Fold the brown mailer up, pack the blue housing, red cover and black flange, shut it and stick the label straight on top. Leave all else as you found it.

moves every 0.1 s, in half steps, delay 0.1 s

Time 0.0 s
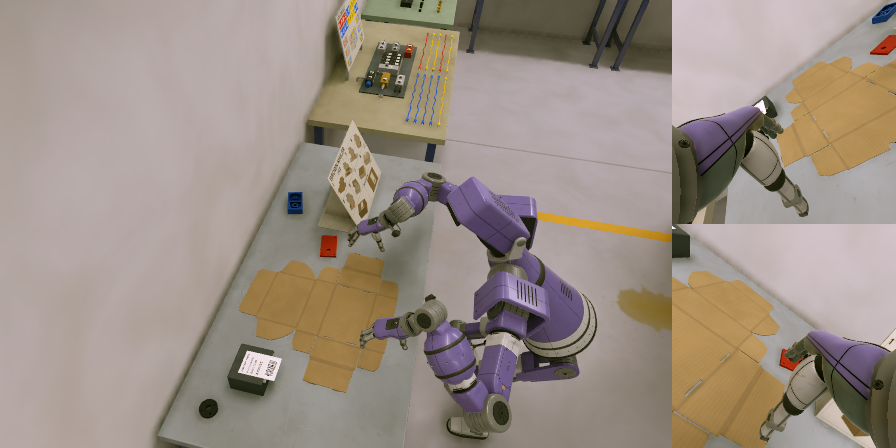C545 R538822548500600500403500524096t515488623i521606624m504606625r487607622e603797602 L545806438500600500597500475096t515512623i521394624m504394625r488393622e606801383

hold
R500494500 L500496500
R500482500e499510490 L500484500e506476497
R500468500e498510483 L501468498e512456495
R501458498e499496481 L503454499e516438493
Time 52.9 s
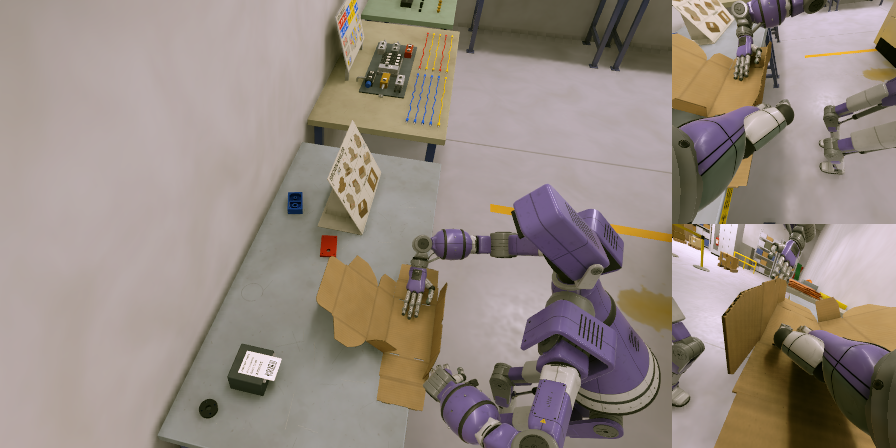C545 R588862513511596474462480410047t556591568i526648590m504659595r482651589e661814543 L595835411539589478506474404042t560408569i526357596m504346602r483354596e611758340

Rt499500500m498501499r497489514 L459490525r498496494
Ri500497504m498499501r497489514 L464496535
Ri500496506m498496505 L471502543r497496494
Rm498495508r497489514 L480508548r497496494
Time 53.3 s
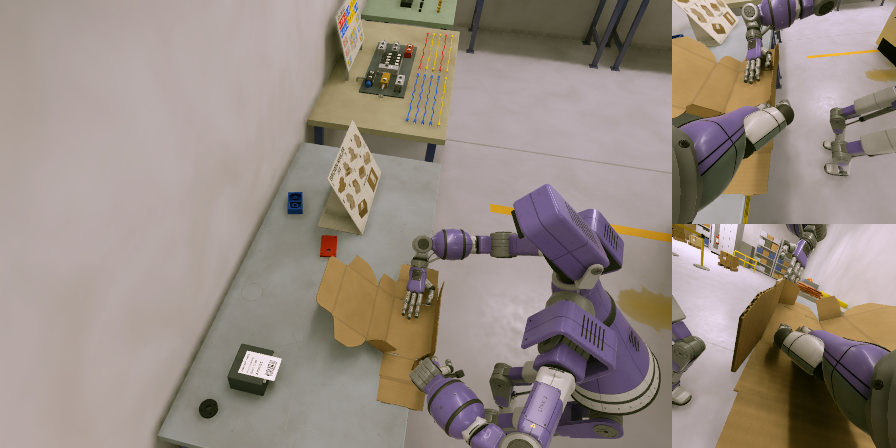C545 R589863513511596474462480410047t555591568i527646594m504661592r482653587e661814543 L587834417539589478506474404042t560408569i526357596m504347602r482353595e607769343

Rt501500500i500494508r497489514 L491514550r500497495
Rt502500500i499492508m498495507r497489514 L499520552m500496495r502501501
Rt501500500i499497503m498492510 L511524550i503497498r502502503
Rt499499500i500503496m498490512r497489514 L521526544i505498499m500500499r501500500
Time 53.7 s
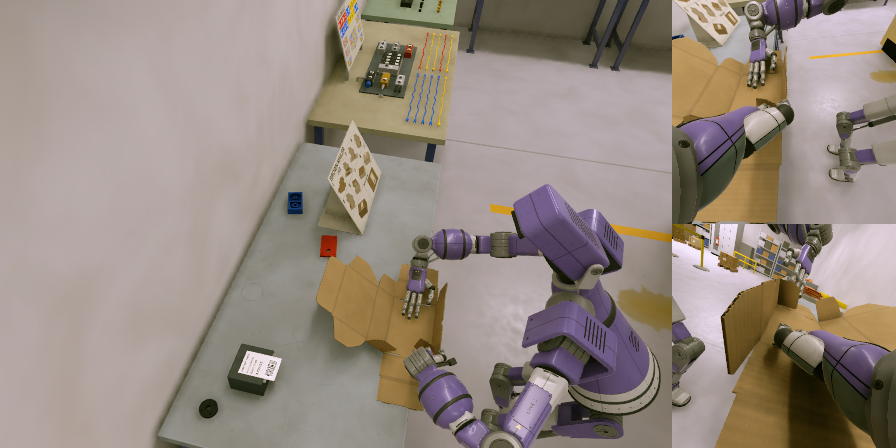C545 R588862513511596474462480410045t556591568i527644597m504659595r482651589e661814543 L585837427539589479507474404041t560408569i525359598m504346601r482353595e602781349

Ri500505494m499488514r497489514 L531526535i505499500m500501502r500499498
L537526528i504498498r500499499
Ri500504494 L525518516i501498497r500499498
Rt501501500i500498502m498488514 L507502504i499496494m500501500
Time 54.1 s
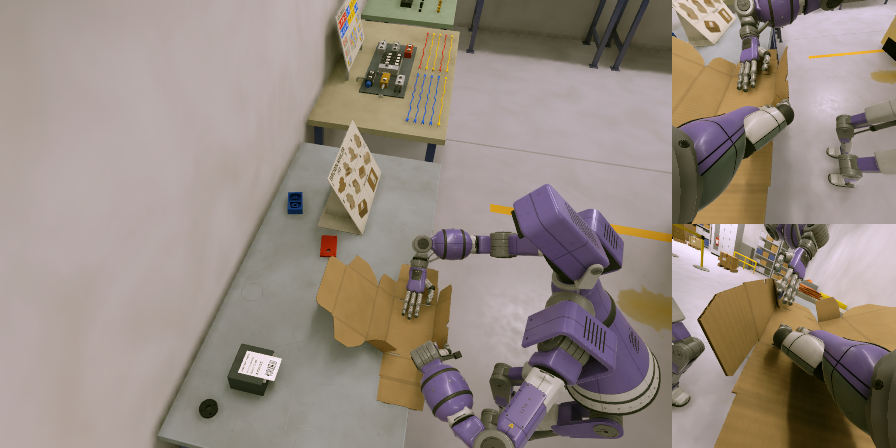C545 R588862513511596474462479410048t555591568i527649590m505659595r482651590e661814543 L592842434539589478507474404042t560408569i530356596m504346602r482354596e600788353

Rt502501500i500496505 L492474486i496495494m500499499
Rt501501500i500495506 L487448470i494495494m500497497
Rt499500499 L493434459i495496494r500497496
Rt498499500m498488514 L504434456i499498497
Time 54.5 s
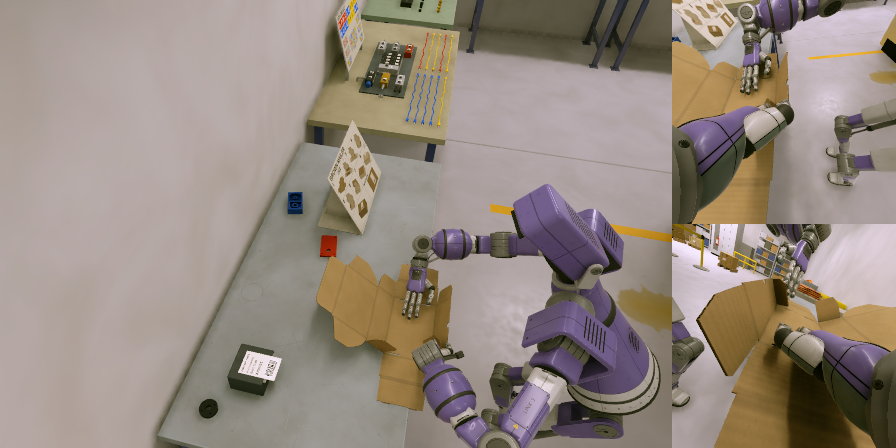C545 R588862513510596474462479410045t557592568i527644595m504658595r482651590e661814543 L591834430539590478507474404045t560408569i524352591m504346601r482355598e601784351

Ri499498503 L512444454500500500500i503501501
Ri499498504 L514458450502500501500i504503504
Rt501500500i499497504 L508486440506498506500i502505506
Rt502501500i499496504m497488514 L500512429509498512500i501504505e560378470
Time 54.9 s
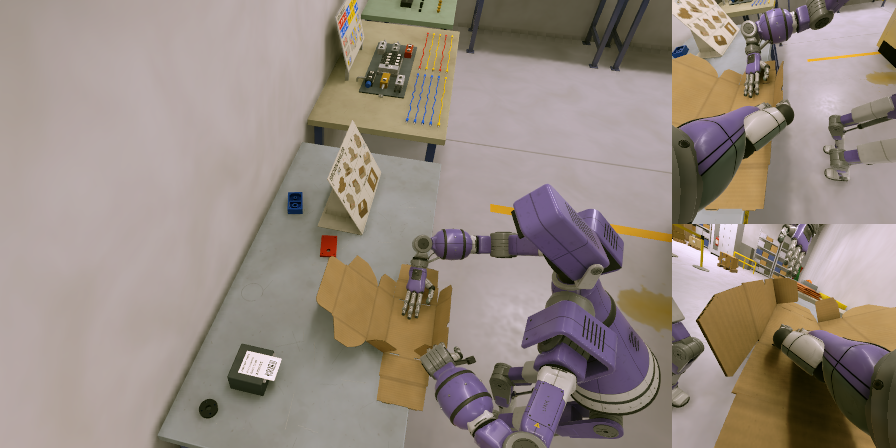C545 R588862513510596473462479410046t555591568i527644597m504658596r482651590e661814543 L593824419537591480507476403044t560408569i526353593m504345601r483354596e607766342

Rt501501500i500503496m497488514 L495530415512496516500
Rt499500500i500505494m498488514 L492536404514496519500
Rr497491511 L489538400513496521500
Ri501504494m498488514r497492511 L488542402513496521500
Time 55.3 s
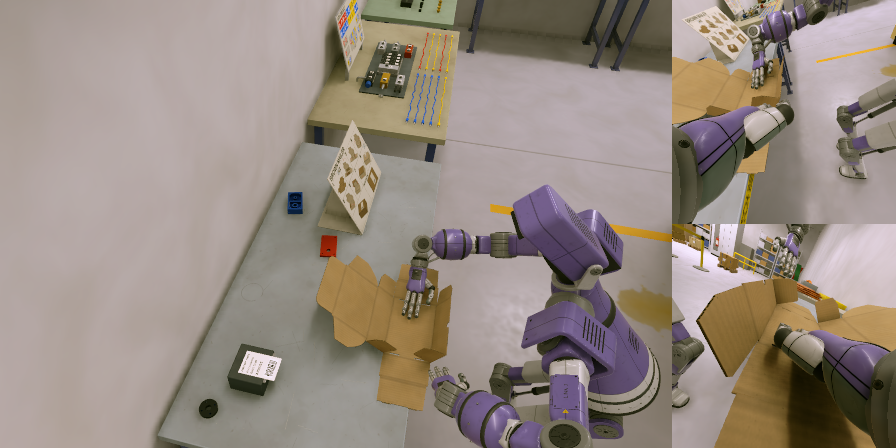C545 R588862513510596473462479410046t555591568i527646594m504658596r482650591e661814543 L592830400526596490513486402042t560408569i527357597m504345601r482354596e621742338

Ri500499501m498489513r497493510 L488550406513496521500
Rt501500500i500496504 L489560414513496521500
Rt502500500i500496505m499490512r498492511 L490576432512498520500
Rr498492510 L490588453509498517500
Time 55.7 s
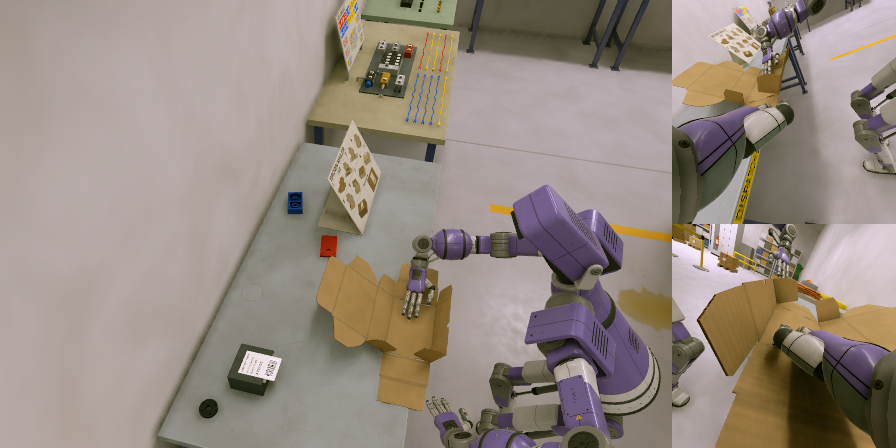C545 R588862513510596473462479410046t555591568i527645595m504658596r481651590e661814543 L589842381510599502518500402042t560408569i527357597m504345601r482354596e631741334

Rt499500500i500499502 L489592475508498514500e495572488
Ri500498503m499489514r498489513 L490584494505498512500e493574492
Ri499496505r498489514 L489562517502500508500e481554501
Ri499495505m498488514r498489514 L483540534502500505500e468534508
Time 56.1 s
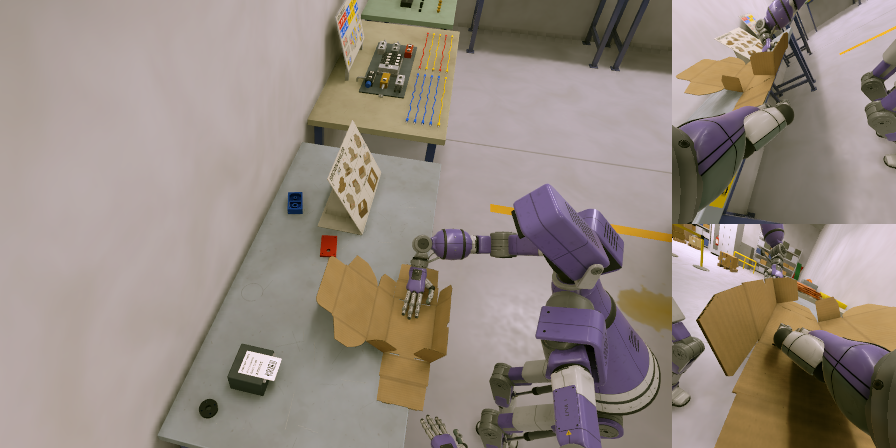C545 R588862513511596474462480410045t555591568i527644596m505659596r482651590e661814543 L586860377500600508519508402042t560408569i527357597m504345601r482354596e631756332

Rt501500500i499497503m497489513r497488514 L480522548e467522509
Rt502500500 L478508552
Rt501500500i498497503m497488514r497488514 L488502534
Rt499500500
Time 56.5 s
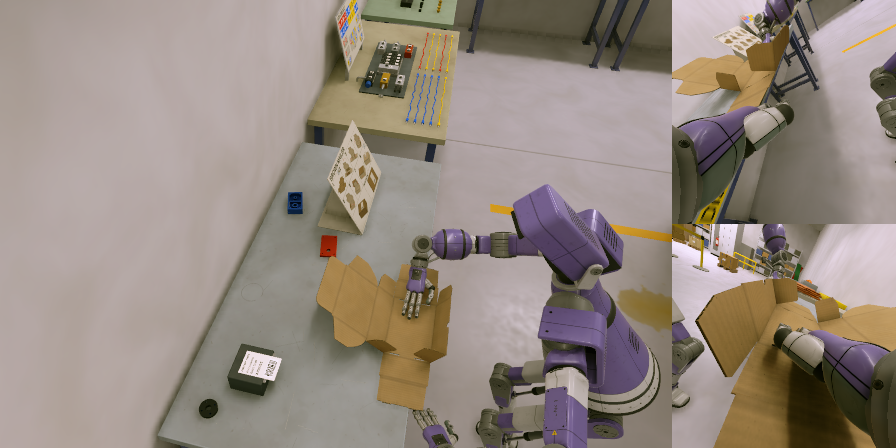C545 R588862513511596473462479410045t556591568i527643597m504658596r482650590e661814543 L582864387498600508519508402042t560408569i527357597m504345601r482353596e624762334

Lm500495493
hold
Rm498489513 Lm501495493
Rt501500500i499498503 Lm501497495r500499499
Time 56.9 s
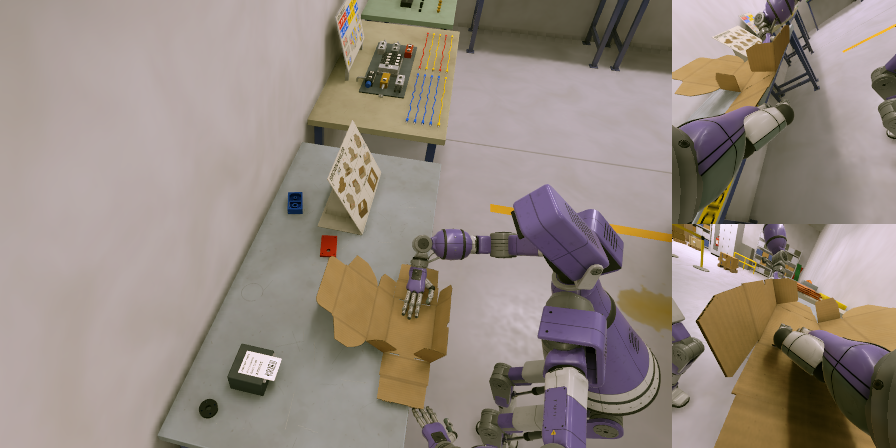C545 R588862512510596473462479410045t555591568i526643597m504658596r481650590e661814543 L582864387498600508519508402044t560408569i527357597m504341595r482353596e623762334

Rt502500500i500498503m498490512r498488514
Rt501500500r499488514 L495494502m500500499
Rt499500500m499490512 L479472509500504500500m500502503
Ri500497503m499491511 L462452518500508500500m499501502r500501500
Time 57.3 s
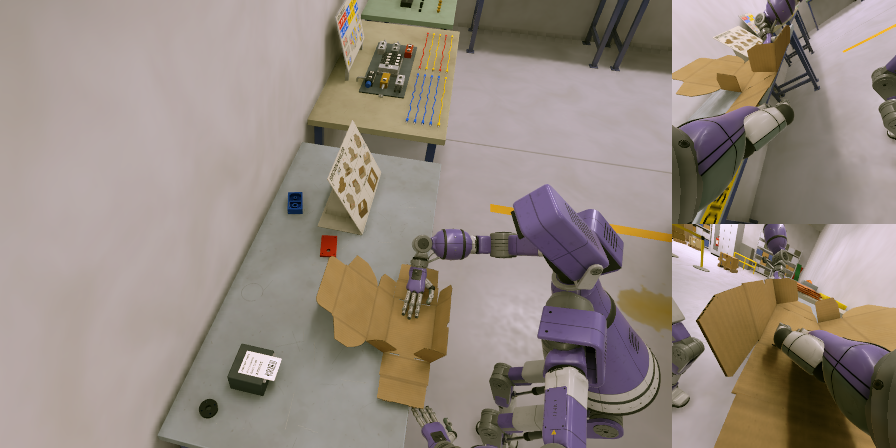C545 R588862513510596473462479410045t556591568i527644597m504658596r482650590e661814543 L581863387498600508519508402044t560408569i527357597m505342596r482353595e623762334

Ri500498502 L458452522500510500500m498499498
Ri500499501 L459456525501510498500m498497496r500502502
Rt501500500 L463448534501506498500m499499498
Rt502500501i500499501m498491511 L470438541500504500500m500502503
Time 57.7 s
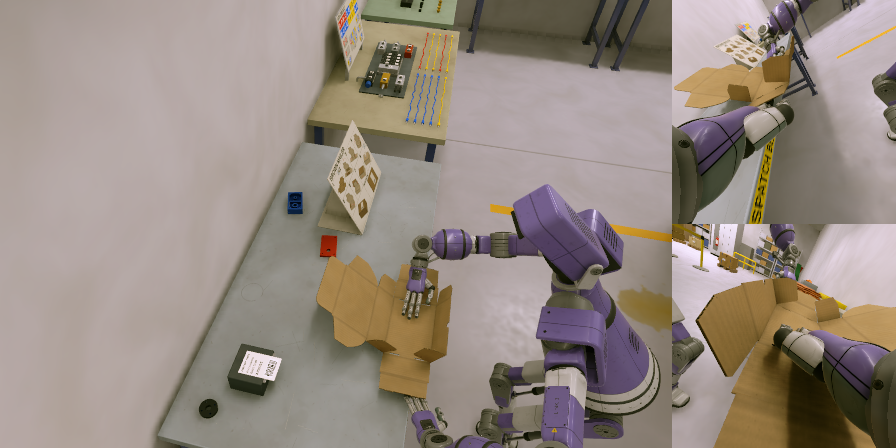C545 R588862513511596473462479410045t555591568i527644596m505658596r482651590e661814543 L573852392499600509512509401044t560408569i527357597m503342596r482354596e621760335

Rt501500500i499499500r498488514 L485442540m501504505
Rt499500500m497491511r497488514 L496446541m502506507
Rt498500499i498498501 L503448548m502504504
Ri498498503 L509452553m501502502
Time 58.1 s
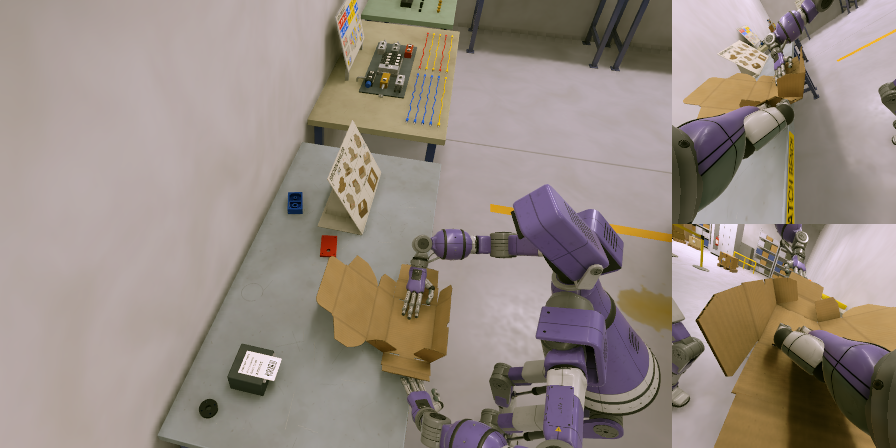C545 R588862513511596474462479410045t555591568i527644595m505659596r482651590e661814543 L570840401499600508511508401041t560408569i527358598m505348603r483355597e621759335

Ri498496506m497490512r496488514 L516458557i500497497m500499499
Rt501500500i499496506 L521468562i500496496m499498498
Rt502500501m497489513 L524476573i501496495m499498498
Ri501495506m498488514r498488514 L527480579i502496494
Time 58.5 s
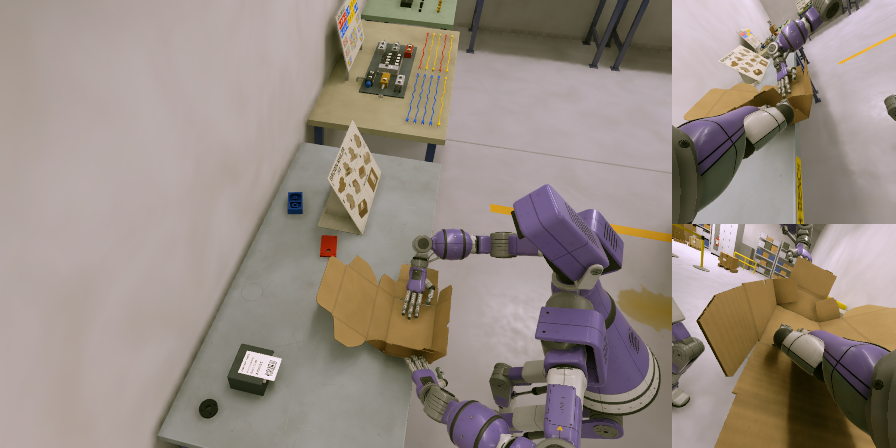C545 R588862513511596473462479410045t555591568i526644597m504658596r481651590e661814543 L574831414499600508511508401042t560408569i526355596m505347603r482355597e621758335

Rt499500500i501495505 L526486576i502496494
Ri502499501m499488514r499488514 L521490557m501499498
Ri503504494 L502494508i500499499m502498497
L482496454i499501501m503496495
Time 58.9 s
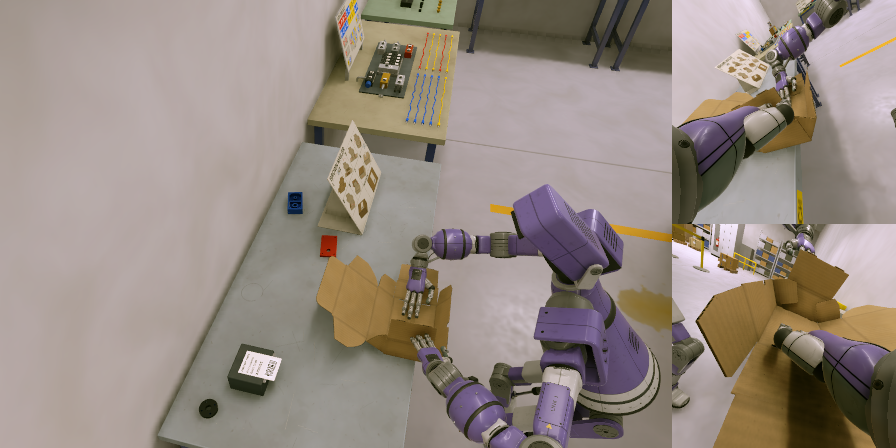C545 R588862513511596473462479410044t555591568i527643598m504658597r482650591e661814543 L579828427499600509511509401043t560408569i528352592m504348603r483355597e614761338

Rt501500500i501504494 L471496424i499502503e543486480
Rt502500501i499504494 L467494415i499503504
Rt502500500 L465494414m499500501
Rt499500500i499502497m497488514 L466494417m498502503
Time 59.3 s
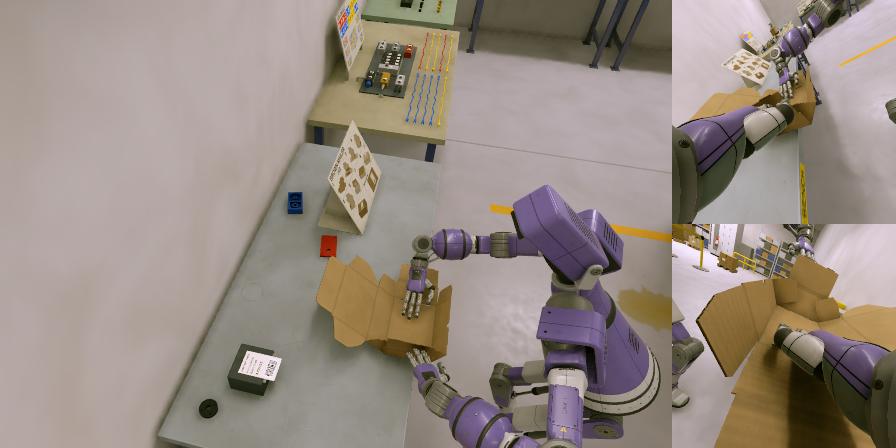C545 R588862513510596473462479410046t556591569i528645595m505658596r482650590e661814543 L573827411499600509511509401044t560408569i527355595m506344599r482355597e622758335

Ri500501498r497488514 L471494429
Rm497488513 L477496443
Ri500502498m496489513 L487500470i500501500
Rt501500500i500504494m496488514r497488514 L495500493498500499500
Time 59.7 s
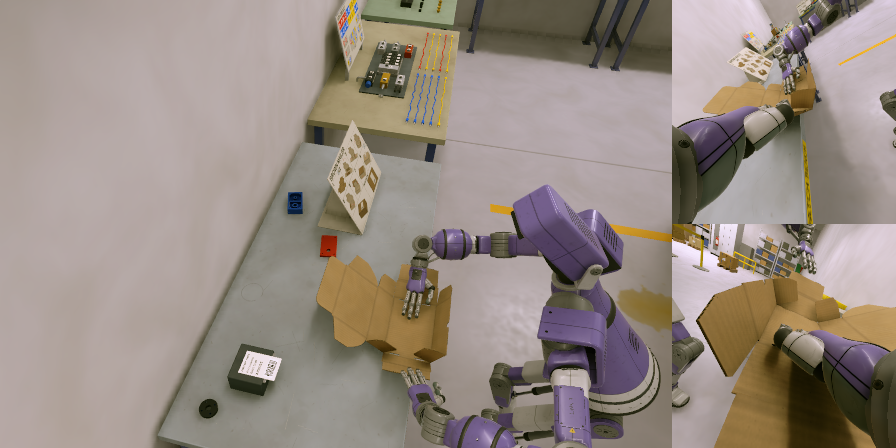C545 R588862513510596473462479410045t555591568i527645596m504658596r482650590e661814543 L568826396499600509511509401042t560408569i526356597m504347602r482355597e627756333

Rt502500500i500504494
Ri500498502m497488514r497488514
Rt499500500i500496506
hold
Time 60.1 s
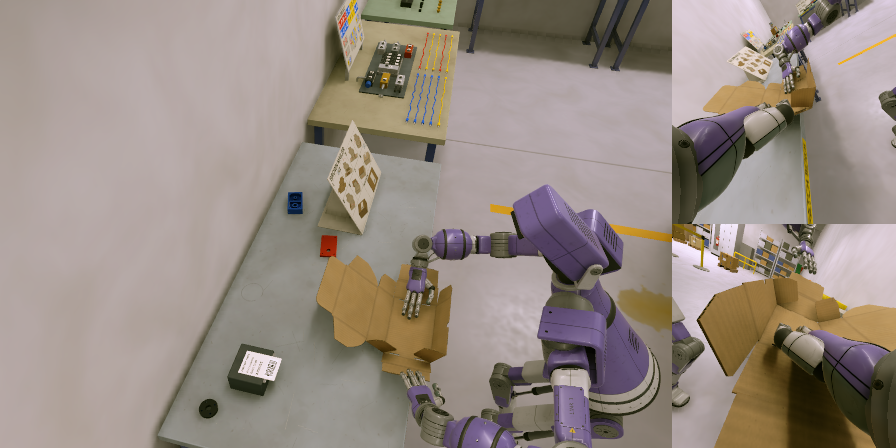C545 R588862513510596474462479410046t556591568i527646593m504658596r481651590e661814543 L568825396499600509510509401042t560408569i526357596m504347602r482355597e627756333

Rm498488514 L497502501
Ri500500499r498488514 L496504503
Rt501500500i500504495
Rt502500500i500504494m499488514
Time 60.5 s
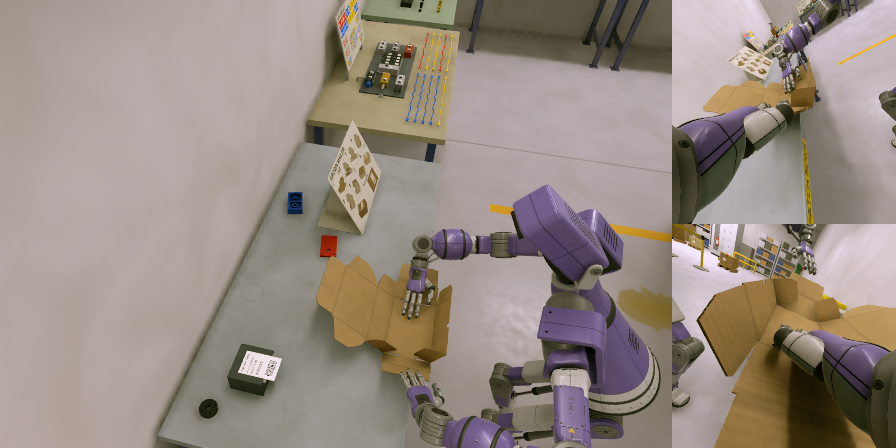C545 R588862513510596473462479410045t555591568i527644596m504658596r481651590e661814543 L567826396499600509510509401042t560408569i526357596m504347602r482355597e626756333

Ri500504494r499488514
Rt499500500i500502497 Lt501501501i500502504m500504504r501504504
Ri500501499 L497484517498502499500t510515513i495539526m500552523r505544524
Ri501500500 L497456546496508500500t508533530i495557528m500558522r505549523
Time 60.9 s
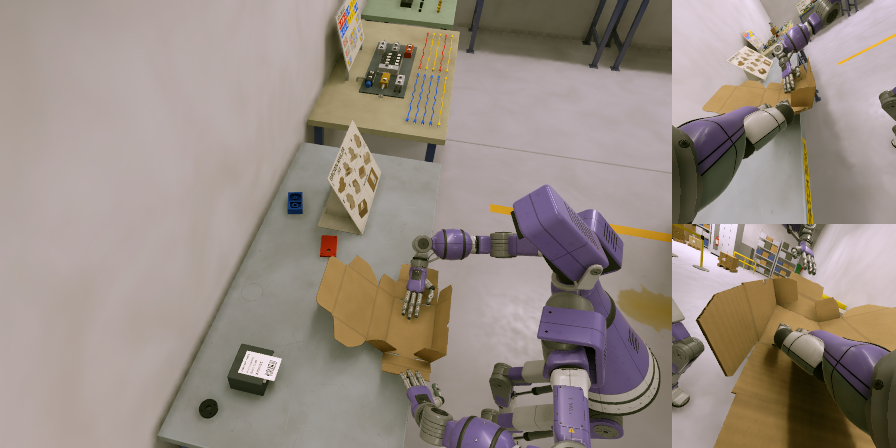C545 R588862513510596473462479410046t555591568i527647593m505658596r482651590e661814543 L567825397499600508510508401039t561409571i526359600m504351607r483359601e626756333

Ri500499501m498488514r498488514 L496438569493510501500t490548542i496546518
Rt501500500i500498502m497488514 L495432579491510500500t458554540i499525504r501516502
R507508499t502500500i499497503r497488514 L498440590490510497500t448542525i499515501m500509500r500512500
R504486493513502489500 L501454601490506497500i500512500m500512500r500512500
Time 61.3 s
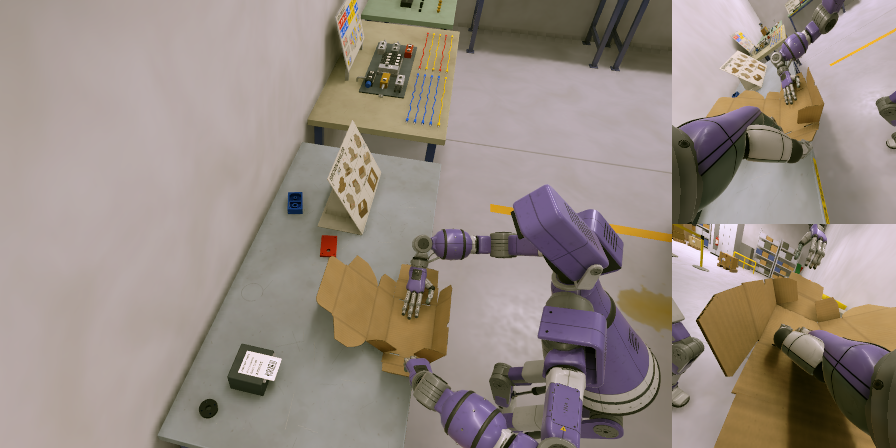C545 R588862513511596474461480410045t555591568i527645595m504658596r482650590e661814543 L567812412500600503503503400041t543466620i521415625m504405625r488407621e619758336

R503466495515504490500t499500499i500499501r498488513 L504474608488502498500i500505500m500512500r500512500
R505452503516502493500m500493507r501488512 L509492611488500498500i500503500m500512500r500506500e408522563
R500442516518502496500m502500499r504492508 L511502612489498496500t499498499m500498500r500506500e410520576
R493438528517506498500m502504495r504502498 L512504614489498496500t500489498i500506499m500497500
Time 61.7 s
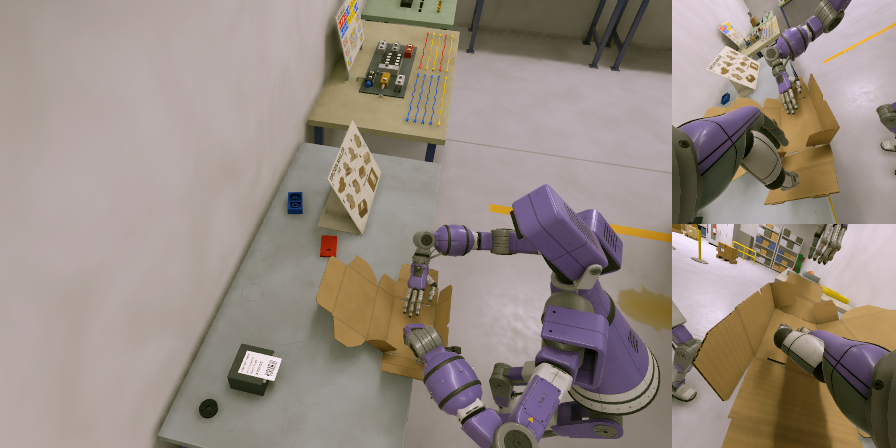C545 R589853512513597481459488409039t555591568i527643597m502647609r480636606e662812545 L568808435502600493501493400044t516481625i521424625m504420625r488420621e601764347

R479452546515510497500t501500500m502505494r501508492 L514510611487498495500t500501500i500501500m500504500r500503500
R464464565515514497500t502500501r500508492 L512512610486498497500t500496499i500503499m500506499
R454470578515518497500m500502498r499505495 L510522606488498498500t499507501i500497501m500506500
R450474582515520497500t499500500 L509538594490498497500i500497500e454512598
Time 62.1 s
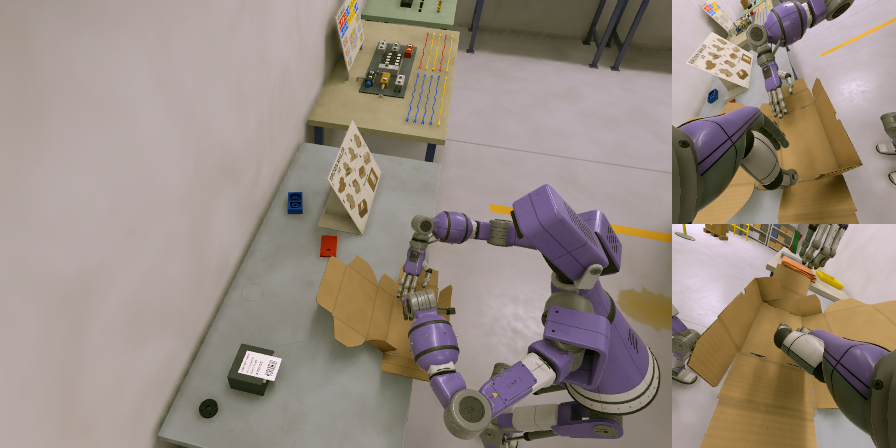C545 R583844524514599492451499413042t556591568i527643597m505652602r483643599e659805549 L571810458506598483502483402037t515477624i521427625m504422625r488423621e583768368

R449476579514520499500 L509562569492498498500t500505501
R448476581514520499500 L505584549496498500500
R453482572513518498500 L503598524
R452486565513516498500t501500500 L502610508
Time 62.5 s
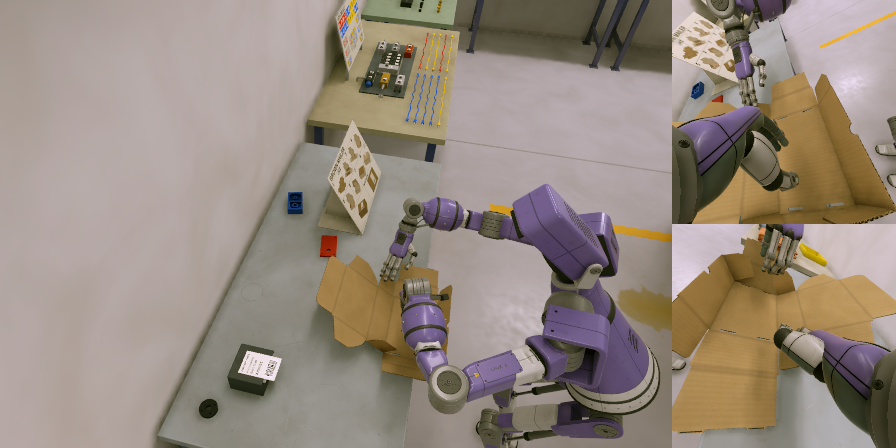C545 R572838542515599499439509421042t555591568i527643597m504653602r482645598e650796550 L572824472508597477503477403043t515482625i521424625m504424625r488423621e576773385

R458508550512512500500t502500501 L500604500
R463534530 L499586497e508532502
R476550514504502500500t499500500 L500568496500500500500
R496550500 L500548496
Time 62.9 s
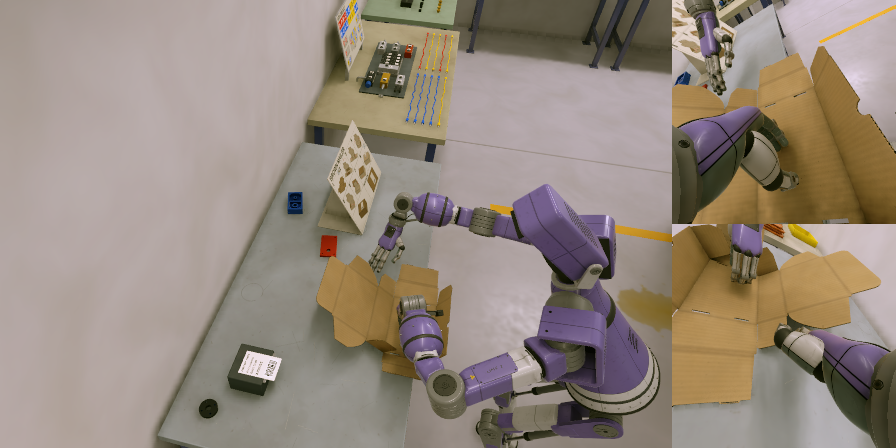C545 R564842552516599503433513427042t556591569i527643597m504653602r482645598e638787544 L573845473508597477503477403043t515482625i521424625m504424625r488423621e577782387

R517544489 L500528496
R538534482 L501518494i500499501
R533522482t501500500 Lm499497501
R517512489t502500500i501500501 Lm499496502
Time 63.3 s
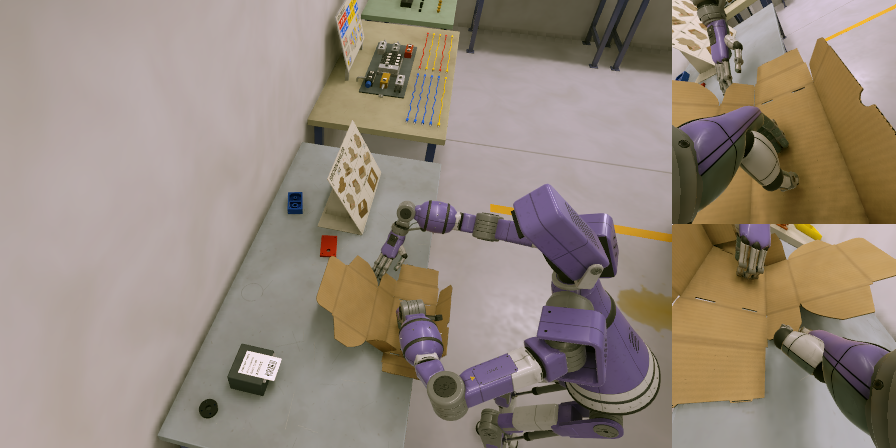C545 R569850549516599505433514427042t555591568i525644596m504653602r482645598e642793545 L572848473507598479503479402040t515482625i521427625m504428624r488423621e578785387

Ri503499502 Li500496501m499495502
Rt499500500i503498502 Lm500494502
Li500495501
Ri502501498 Lm500493502
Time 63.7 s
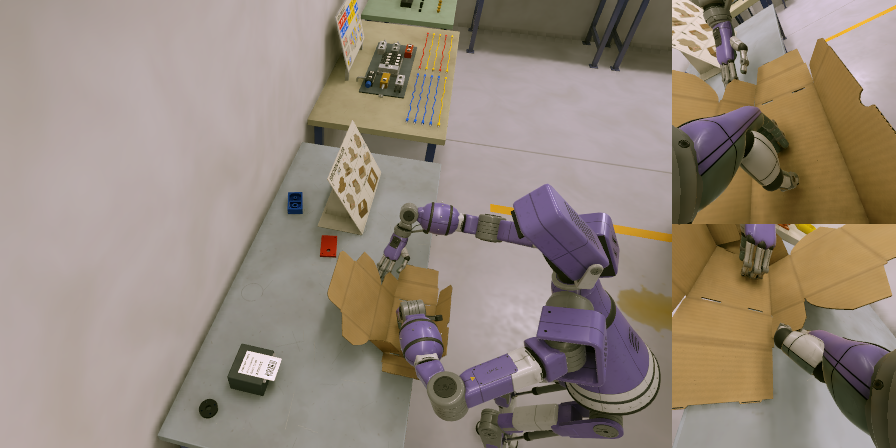C545 R570851549516599505433514427041t556591568i528642599m504653602r482645598e646796546 L572848473507598480503479402040t515482625i521427625m504427624r488423621e578785387

Ri500502497 Li500494502
Rt501500500i498504495 Lm500492503
Rt502500500i497504495
R503494499i496503496 Li500493501m500492502
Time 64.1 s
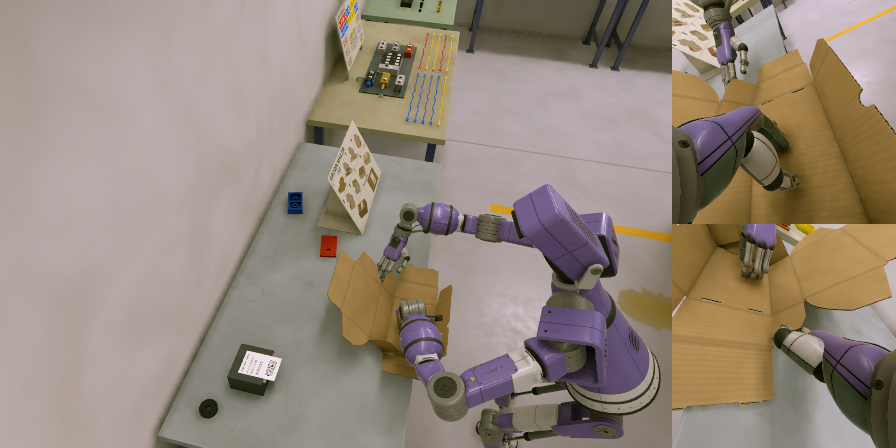C545 R570851548516599504433514427042t555591568i527644595m504653602r482645598e646796546 L572848473507598480503480402041t515482625i521426626m504426625r488423621e578785387

R516478495498496499500t499500500i498501500
R527466492497490496500i500498504e523494524 Lm499491502
R525466491497484494500i504494508 Li501492500
R517470486493480492500i506492509
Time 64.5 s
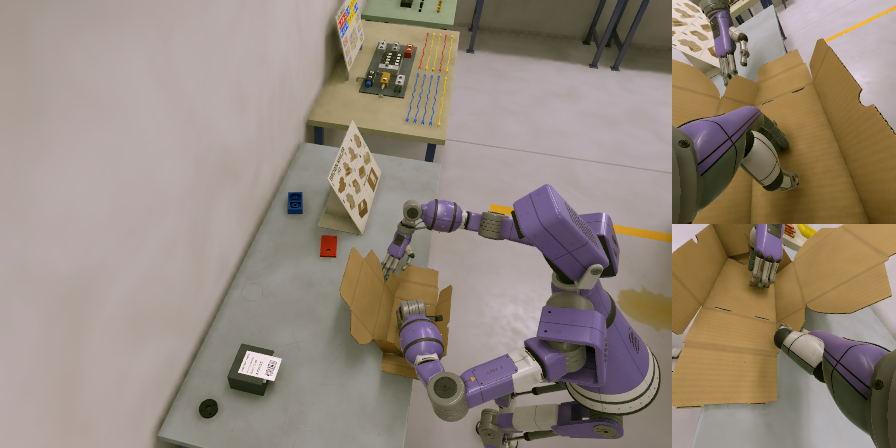C545 R574845547517598505437515423043t555591568i524645595m504653602r482645598e649796549 L572848473507598480503480402041t515482625i521426626m504426625r488423621e578785387

R509472480491476491500t501500500i509499500 Lm500491502
R506476476494476490500t502500500i508504494 Li501492501
R508478473494478490500i504505494 Lm499490503
R509482468495480493500t499500500i499505494 Li500491501m499490503
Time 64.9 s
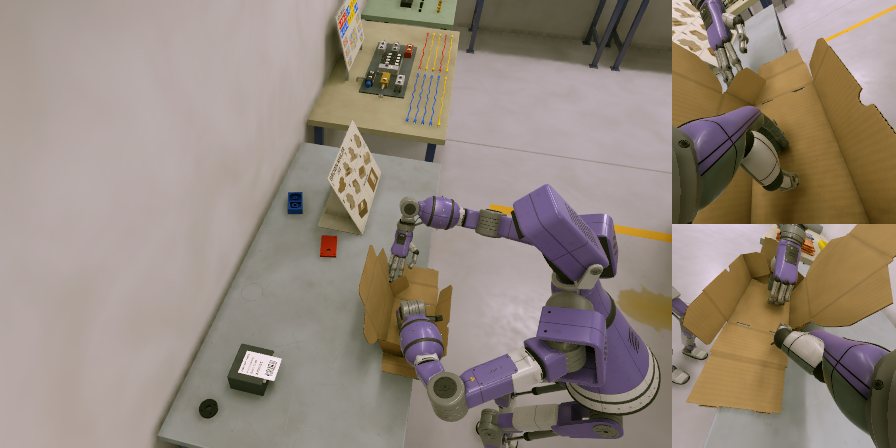C545 R577839542523597504452515413040t556591568i531639602m504653602r482645598e646793549 L572848473507598480503479402042t515482625i521426625m504425624r488423621e578785387

R507486467495482493500i494505494
R503490463496484491500i491505494 Lm499490503
R503500454497486494500i495505494m503502498
R501508448497490496500t501500500i501505494m505505494 Li501491501m499489503
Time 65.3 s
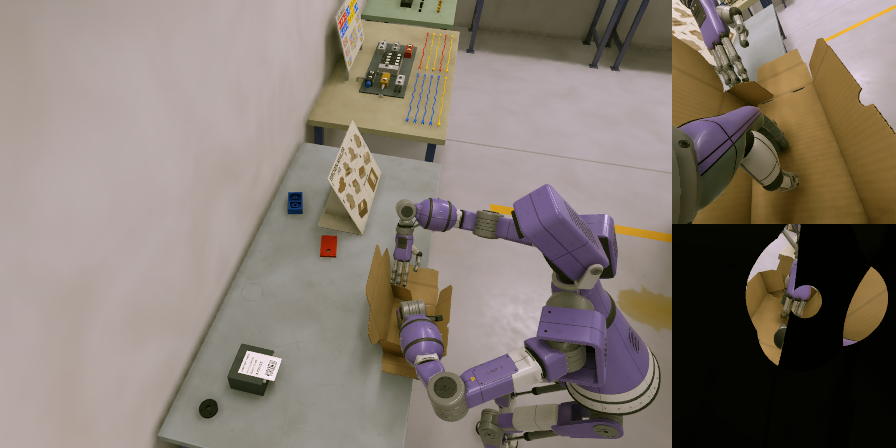C545 R579836535528596504464514408040t555592568i523643598m503651605r482645598e642791546 L572848473507598480503479402042t515482625i521425625m504425625r488423621e578785387

R497516448t502500500i504503496m505506492r500501499
R490520453i503500499m503504495r500502497 Li501490501
R477526462t499499500i501498502m499499502r501503496
R471528470i500498502m497497504 Lm499489504
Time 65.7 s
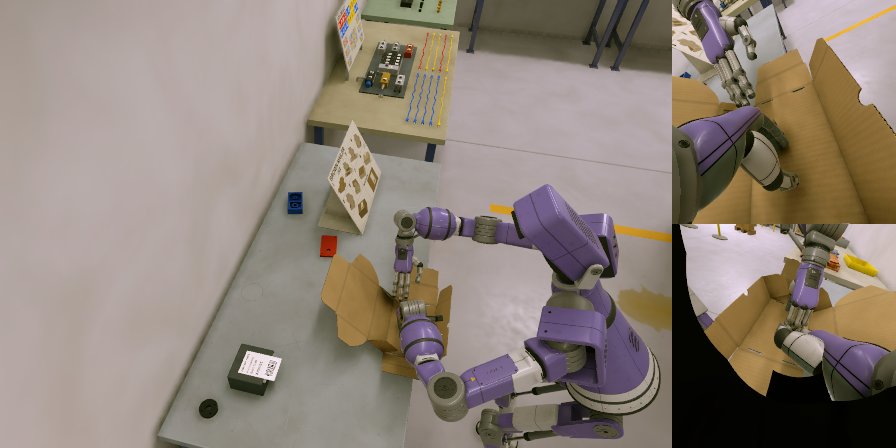C545 R578840524529596504468514406045t557591568i526645595m508657597r482645597e641795543 L572848473507598480503479402042t515482625i521425625m504425625r488423621e578785387

R478516486m497497504
R494496503i500499501r499500500
R503468524t501501500r497498503
R501444544t502501500r496496505 Lm500488504
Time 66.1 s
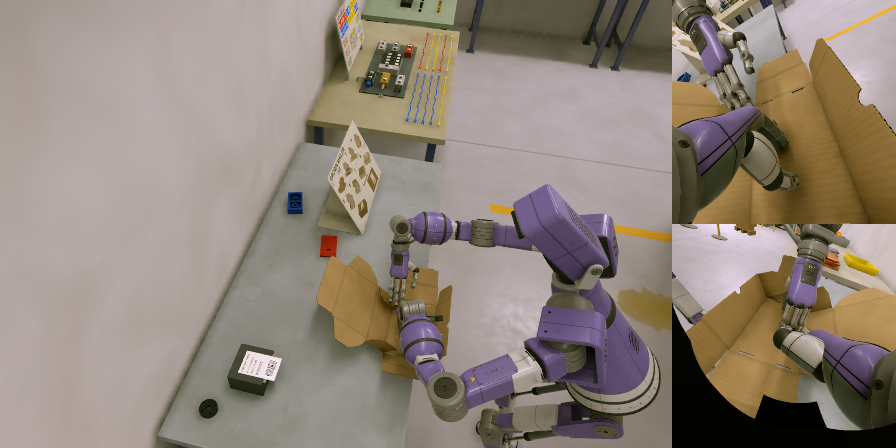C545 R575841522529596504468514406043t555591568i526644596m505654601r483647595e638795539 L572848473507598480503480402043t515482625i521424625m504425625r488423621e578785386

R485434560502502501500r496495506
R477440565502504501500t499500499r498496504 Lm500487503
R482456554500504500500r502500499
R500472537501504498500m499499501r503503497 Lm499487503
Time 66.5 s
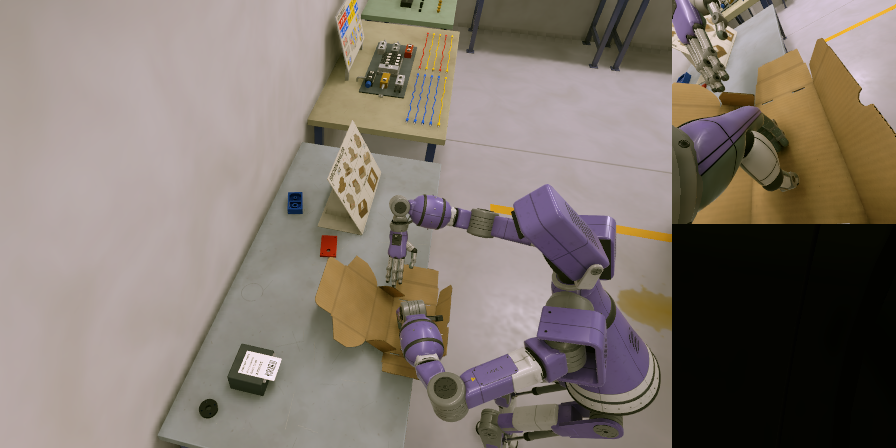C545 R573828534528596504466514407042t556591568i526643597m505654601r479641602e635785541 L572848473507598480503480402043t515482625i521424626m504425625r488423621e578784386

R532488516502506497500r502503496
R565500502503508495500t501500501r501502498e572542556
R592506492502508492500t502500501e597548565 Lm499487503
R605508485502510492500e605536566
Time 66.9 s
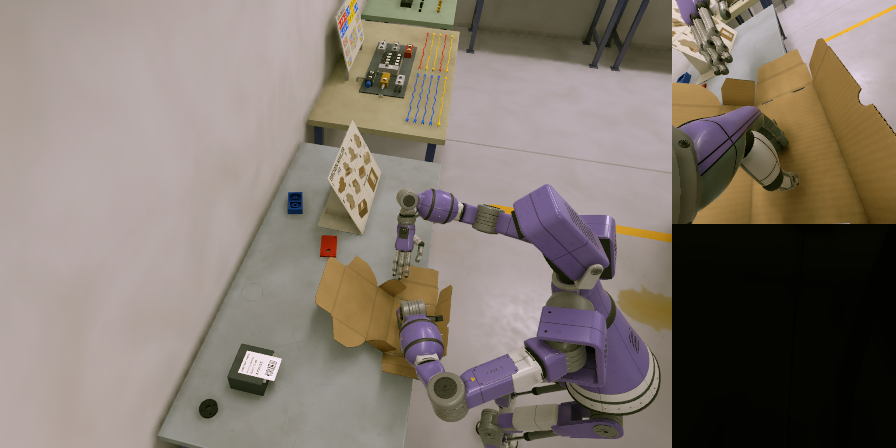C545 R582825537531595504462516409042t556591568i526643597m504653603r482645597e642787548 L572848473507598480503480402043t515482625i521423626m504425625r488423621e578784386

R608510482500510491500t499500499e607526555 Li500492501m499486503
R608510482499510490500t498500499
R608510482499510490500 Li500493500
R608510482500510491500
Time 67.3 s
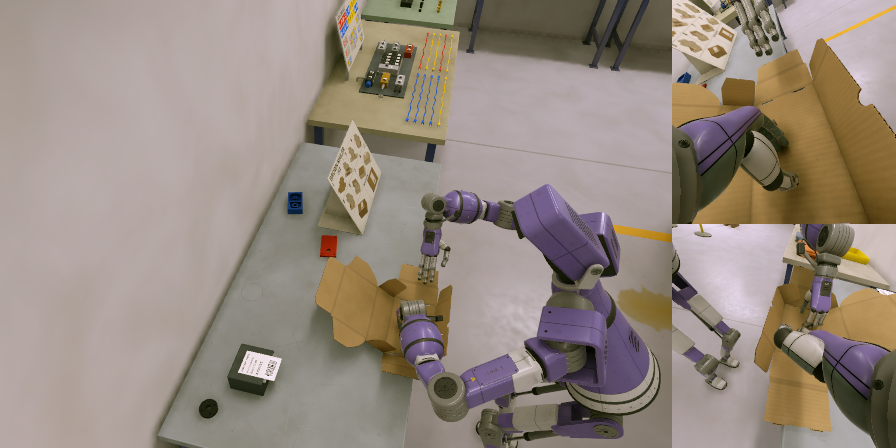C545 R606827533536593503456520412042t555591567i526643597m504653603r482645597e664793560 L572848473507598480503480402043t515482625i521423626m504425625r488423621e578784386

R611510482500510491500t501500500
R608510482500510491500t502500501
R598510484500510491500 Li500494501m499485503
R583516487500510491500t499500500
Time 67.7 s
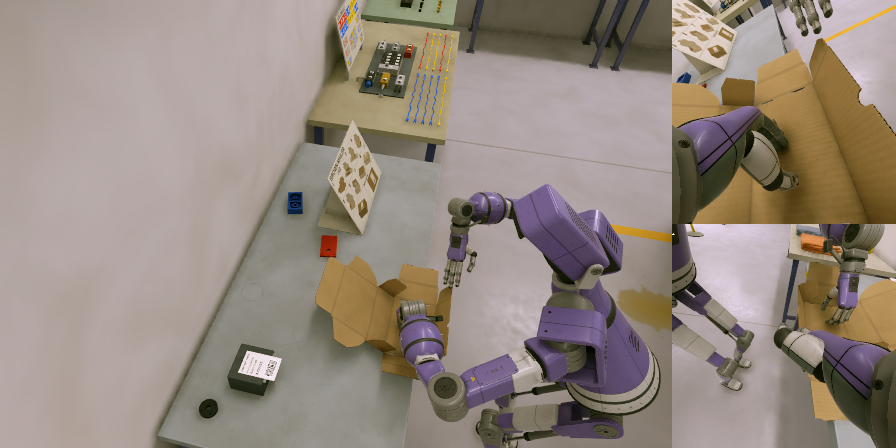C545 R630828529541591502451524416042t556591568i526643597m504653603r482645597e687793565 L572848473507598480503480402043t515482625i521423625m504425625r488423621e578784386

R547528494499506493500
R511540501498504495500 Li500495500
R483554506499502497500
R472554510t501500500 Li500496500
